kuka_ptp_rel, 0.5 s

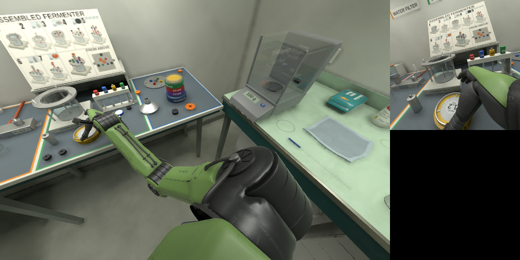R joints 37 -8 81 -53 49, 750 -52 67, 52 57 -64, 81 -56 16, 96, tips 15 -22 117, 21 116 118, 4 117 119, -12 117 115. Torso joints 625. Base. Camera 101 -60 517, 43 -50 -75, -76 -65 0

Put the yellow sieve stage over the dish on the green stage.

PTP_REL {A1 1.70, A2 -0.96, A3 -10.66, A4 9.12, A5 -0.40}
